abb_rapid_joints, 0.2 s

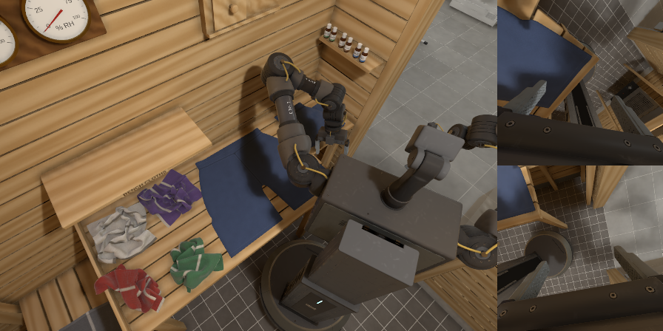R joints 129 26 -118 127 -49 14 -52, 443 -116 257, 11 24 -97, 91 -42 0, 110. L joints 114 43 -116 132 -55 20 0, 366 200 171, -22 -28 -93, 3 -96 28, 110. Torso joints 719. Base. Camera -441 205 1189, 48 24 -85, 47 -88 2
T_ROB_R: MoveAbsJ [129.4,25.7,-117.7,127.0,-48.7,14.0,-52.4], vmax, fine, tool0;
T_ROB_R: g_MoveTo 110.0;
T_ROB_L: MoveAbsJ [113.7,42.7,-116.4,131.8,-54.9,20.0,-0.1], vmax, fine, tool0;
T_ROB_L: g_MoveTo 110.0;
Set_torso [718.9];
Set_base [0.0,0.0,0.0];

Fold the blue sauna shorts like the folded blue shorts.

T_ROB_R: MoveAbsJ [129.3,25.5,-117.7,126.6,-48.7,14.0,-52.6], vmax, fine, tool0;
T_ROB_L: MoveAbsJ [113.5,42.8,-116.5,131.5,-54.9,20.1,-0.6], vmax, fine, tool0;
Set_base [-0.1,0.0,1.4];
